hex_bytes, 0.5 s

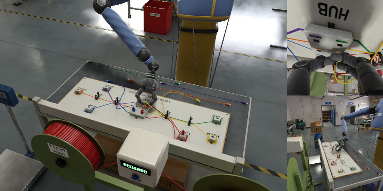R 4 1116 1228, -21 71 -67, 97 6 -25, 0, tips 0 -14 161, 15 -3 157, -15 16 162. Base. Camera 1184, 0 64 76, 100 0 0

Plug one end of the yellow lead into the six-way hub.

80D80083279CA1581BFFF800800800800800800800800800800800800
